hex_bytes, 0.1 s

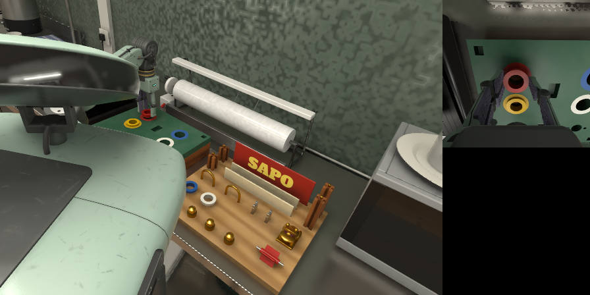R -230 586 1008, 0 100 0, 79 0 -61, 48. Base. Camera 704, 6 59 80, 99 -11 0

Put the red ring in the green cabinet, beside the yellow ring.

80980A819800800800ADC800800800
